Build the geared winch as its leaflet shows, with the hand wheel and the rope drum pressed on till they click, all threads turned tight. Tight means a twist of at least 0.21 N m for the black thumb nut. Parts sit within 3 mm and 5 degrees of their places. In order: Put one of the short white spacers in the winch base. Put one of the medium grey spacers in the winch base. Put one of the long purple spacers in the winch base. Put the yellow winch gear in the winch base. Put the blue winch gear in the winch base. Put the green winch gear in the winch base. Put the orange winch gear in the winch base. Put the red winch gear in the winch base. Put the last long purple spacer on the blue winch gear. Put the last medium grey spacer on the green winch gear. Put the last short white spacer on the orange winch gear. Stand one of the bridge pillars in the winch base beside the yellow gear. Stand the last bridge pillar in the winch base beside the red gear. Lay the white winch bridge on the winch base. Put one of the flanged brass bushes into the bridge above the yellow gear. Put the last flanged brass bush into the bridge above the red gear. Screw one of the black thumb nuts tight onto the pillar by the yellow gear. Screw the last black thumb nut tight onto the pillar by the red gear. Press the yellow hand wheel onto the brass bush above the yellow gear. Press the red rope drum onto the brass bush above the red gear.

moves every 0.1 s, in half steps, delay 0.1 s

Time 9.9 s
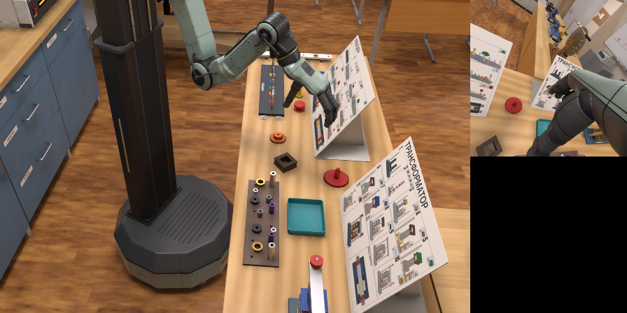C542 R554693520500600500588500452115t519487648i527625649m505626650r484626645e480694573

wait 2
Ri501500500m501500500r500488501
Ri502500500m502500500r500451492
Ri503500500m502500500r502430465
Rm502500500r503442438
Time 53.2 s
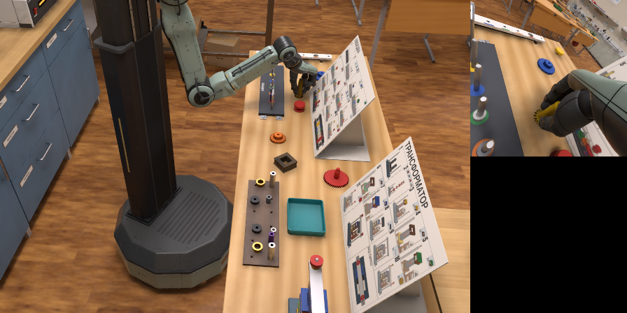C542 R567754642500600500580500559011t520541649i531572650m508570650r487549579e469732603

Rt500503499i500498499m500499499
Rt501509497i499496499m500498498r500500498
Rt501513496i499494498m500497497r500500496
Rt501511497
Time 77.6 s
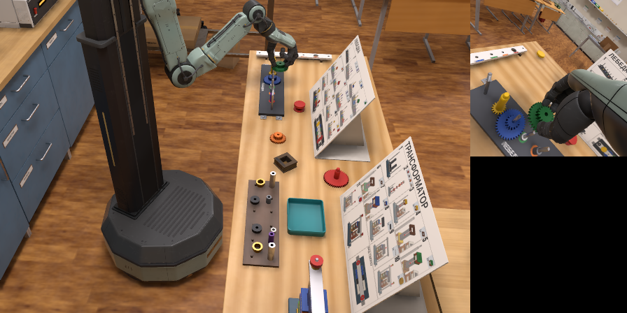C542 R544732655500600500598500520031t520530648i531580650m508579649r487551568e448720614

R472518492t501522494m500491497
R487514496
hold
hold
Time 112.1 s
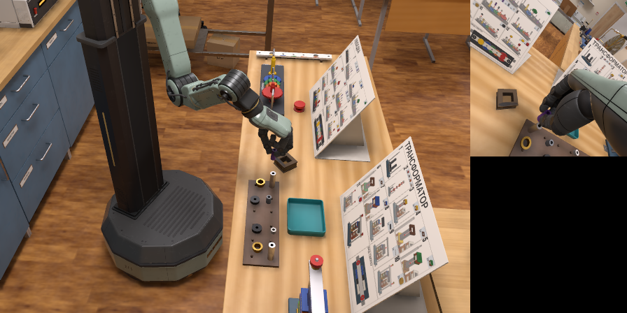C542 R532727521500600499600499491004t520543649i531566650m508567649r486552568e457715581

R508496608504488501500
R508496608504488499500
R508496608502490500500
R508496608502490500500
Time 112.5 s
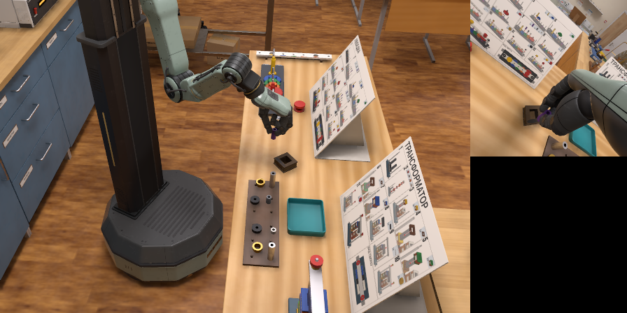C542 R533726542500600499600500498004t520543649i531566650m508567649r486552568e454718589

R508496608502490500500
R507496606502490502500
R507496606502488502500
R509494606502490500500
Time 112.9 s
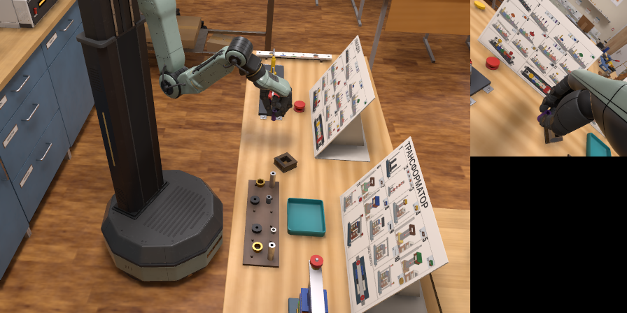C542 R534725566500600499600500505004t520543649i531566650m508567649r486552568e449720599

R508494608502490500500
R508494608502490500500
R507496606502490500500t500512496m500496498
R507496606502490500500
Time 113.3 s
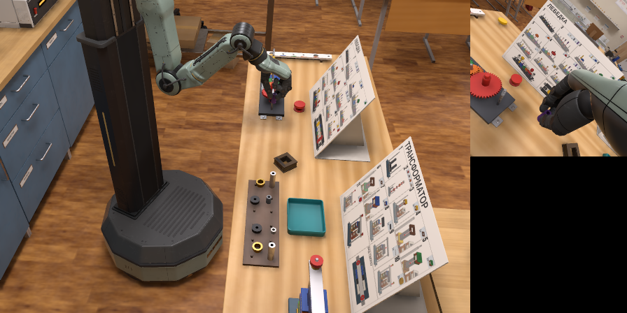C542 R536723593500600499599501513004t520543649i531566650m508567649r486552568e444721606

R507496606502488500500
R507494606502488500500
R507494606504490499500
R507494606504490499500
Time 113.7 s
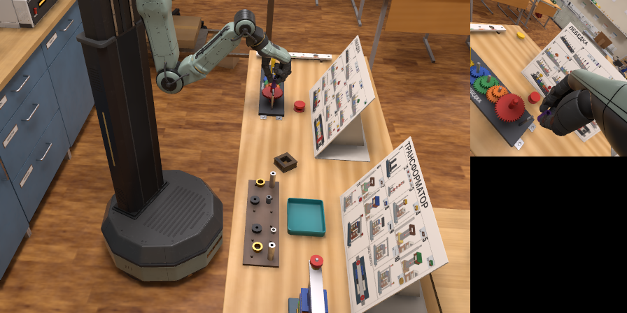C542 R537722613499600498598501520004t519544649i531566650m508567649r486552568e444721608

R509496606502490500500
R509498606502490500500
R507502606502490500500
R507508606502490500500
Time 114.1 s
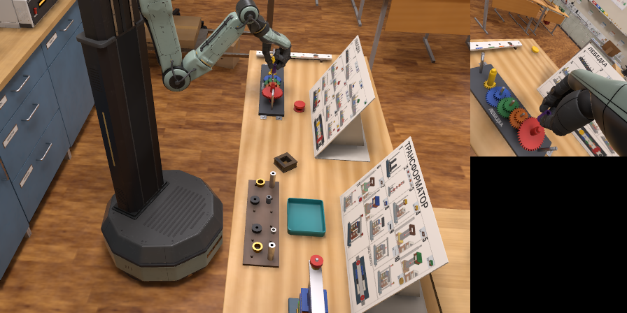C542 R539722640499600499596501528004t519544649i531566650m508567649r486552568e449720613

R509518602502490498500
R507530594502490500500
R505542568502492500500
R504548538
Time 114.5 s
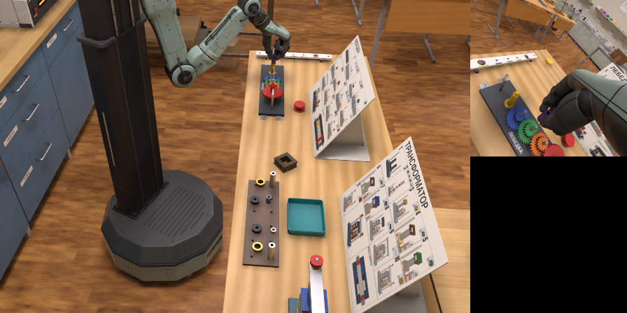C542 R541727662500600499594501535004t519544649i531566650m508567649r486552568e451720617

R501534516504498499500
hold
Rt501510497i499494498
Rt501508498m500497499
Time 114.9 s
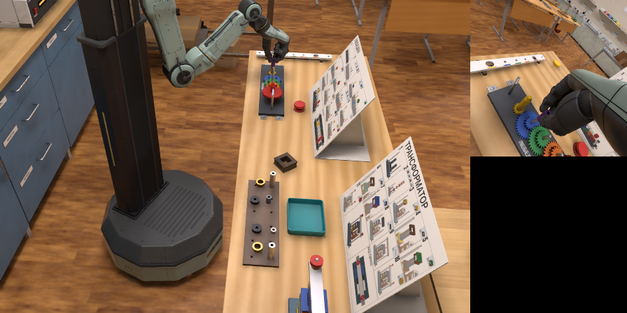C542 R541732665500600500593500537004t519544649i531566650m508567649r486552568e449720616

R502502500
R502504500503500495500
R502508500507500493500i498495498
R500510500507500495500
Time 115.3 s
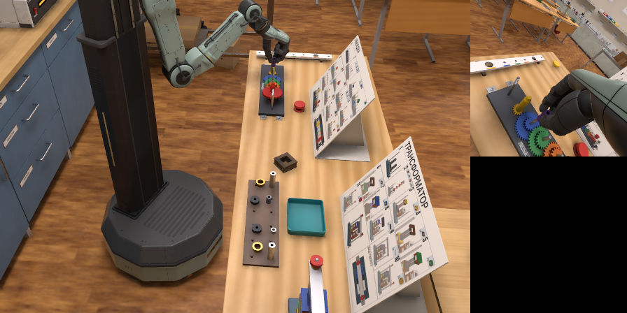C542 R541733665502600502593498537005t519543649i531566650m508567650r486552568e447720615

R500510500
R500510500
R500510500
R500510500
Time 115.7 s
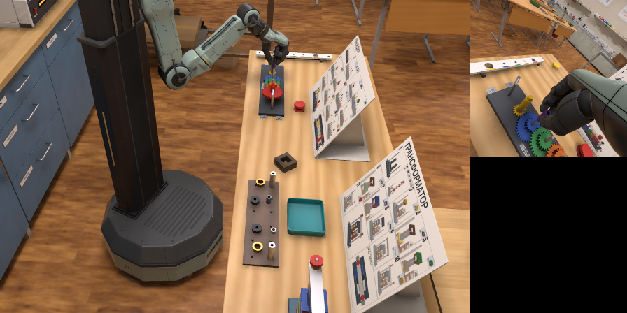C542 R541735665503600504593495537005t519543649i531566650m508567650r486552568e445721614

R500510500
hold
R502502500
hold
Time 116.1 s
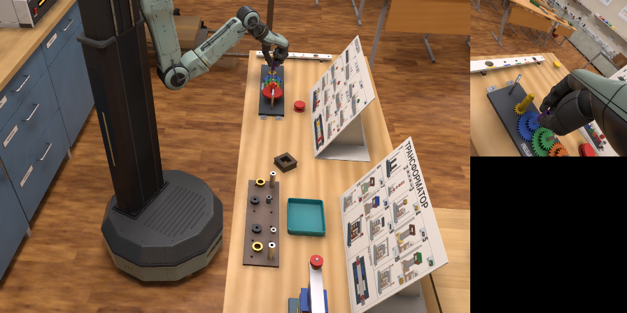C542 R541737665503600504593495536005t519543649i531566650m508567650r486552568e445721613

hold
R500520500
R500540500
R500540498t501511497i499494498m500496498
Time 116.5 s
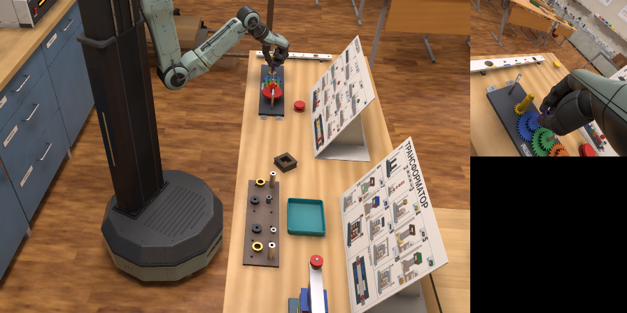C542 R541738665503600504593496537005t519543649i531566650m508567650r486552568e444721613

R500528498t501507498i499496499m500498499
R500514500t500502500i500499500m500499500
R500506500t500499500i499500500m500501500
Ri500501500
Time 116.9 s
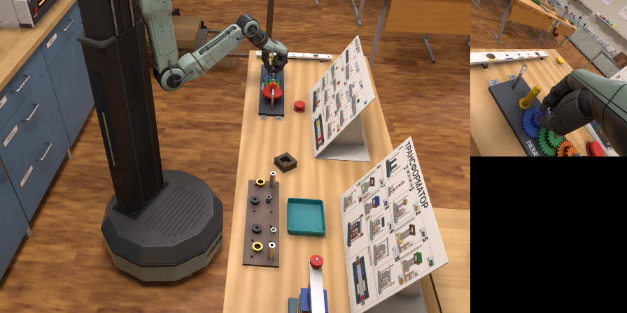C542 R541745665503600504593495537006t519542649i531567651m508567650r486552568e441721612

Rt500499500m500501500
Ri500501500m500502500
Rt500497499i500503499m500504500
Rt500493499i500511500m500508500r500498503
Ri500509499r500497507
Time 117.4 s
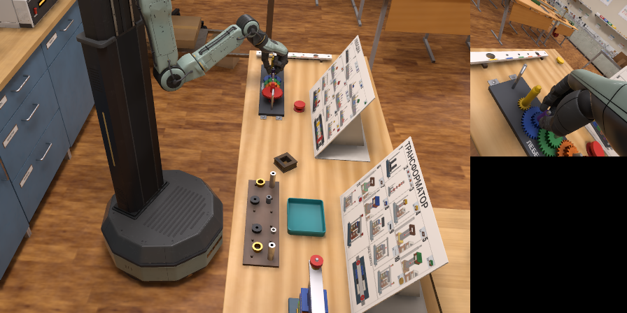C542 R541745665503600504593495536010t519540649i531569650m508570649r486552568e441721612

Rt500498500i500505500r500497508
R500494500m500501500r500499507
R500466498i500499500r500500505
R500434490500504500500t500499500i499500500m500501500
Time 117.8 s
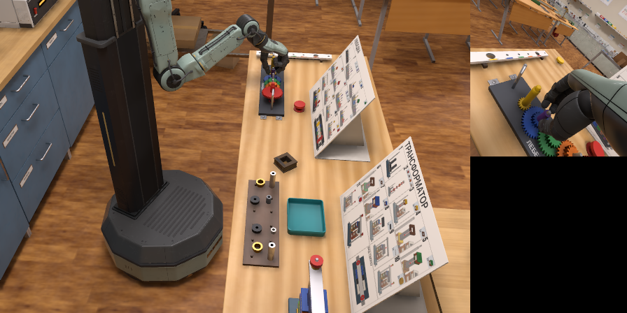C542 R541744665503600504593496536022t519536648i531577650m508577650r486549577e442721612

R498422466498510500500t500499500
R496428440498516502500r500500501
R495448418498520502500
R492466404498522500500i501500500
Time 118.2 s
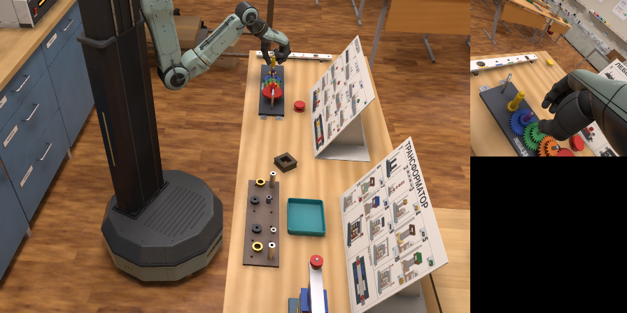C542 R541730658503600504595496530023t519535648i530577650m508577650r486549579e445721613

R491484398498522500500
R491498394498522502500
R493504394498522502500
R493508396498522502500
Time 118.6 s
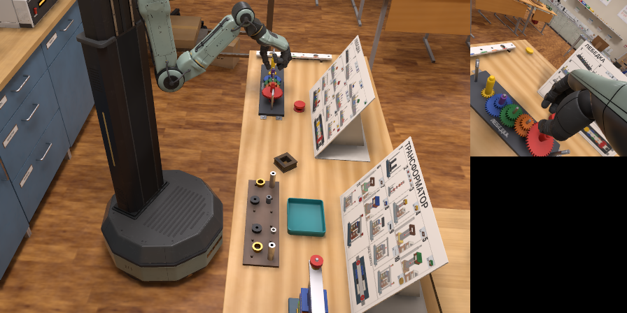C542 R539725636504600503599496514023t519535648i531577650m508577650r486549579e441721610

R493510394496522501500
R491510394496522501500
R491510396498524500500
R493512394498524500500
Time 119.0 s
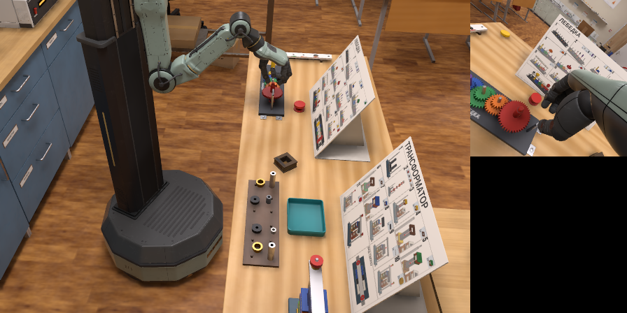C542 R537727610503600503600497495023t519535648i531577650m508577650r486549579e435721609

R493512394496522503500
R493512394496522503500
R493510396496522501500
R491510396498524500500
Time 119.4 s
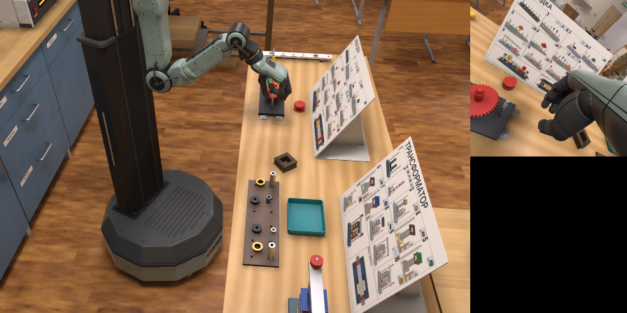C542 R535730587503600502598498479023t519535648i531577650m508577650r486549580e436721609

R491510394498524500500
R493510394496522501500
R493510394496522503500
R493512394498524502500
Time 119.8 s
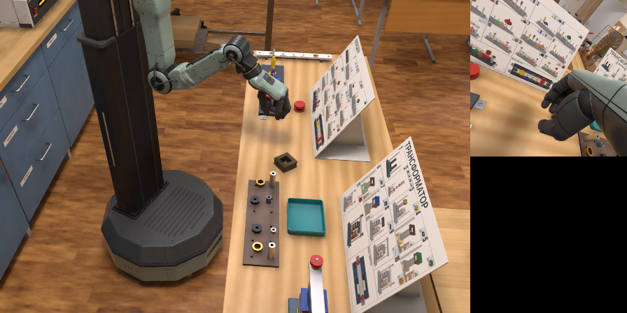C542 R534731567503600501593498464023t519535648i531577650m508577650r486549580e439721607

R493510394498524500500
R493510394496522501500
R493510394496522503500
R493510394498524502500
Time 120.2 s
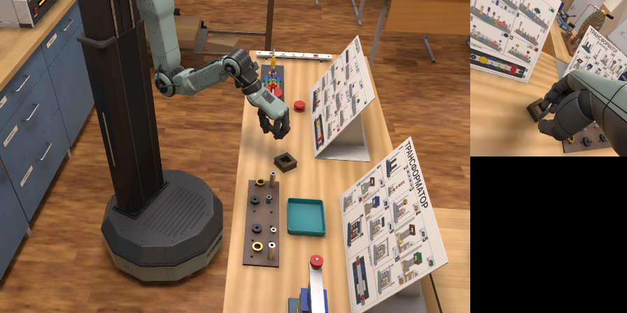C542 R532734543502600501586499449023t519535648i531577650m508577650r486549580e445720601

R491510396498524500500
R491510396498522500500
R493512394498522500500
R493516394498524500500
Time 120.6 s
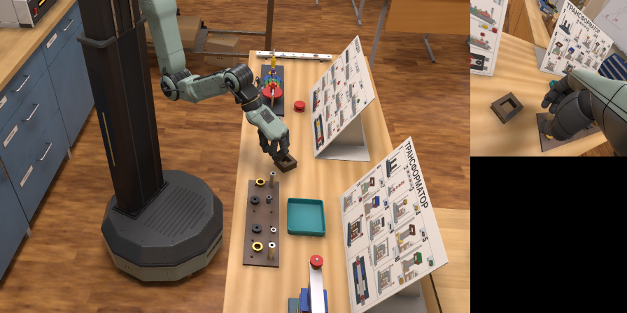C542 R530736518501600501575500434023t519535648i531577650m508577650r486549580e453718589

R491524398498524500500
R493528406496520503500
R494534428496516501500
R496536452498512500500
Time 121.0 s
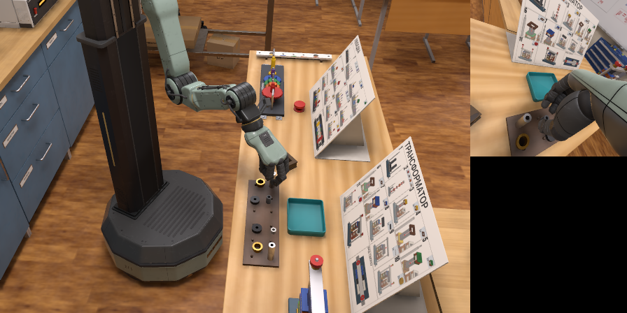C542 R529742496500600501563501423023t519535648i531577650m508578650r486549580e457715580

R496524476498508500500
R499508492
hold
hold
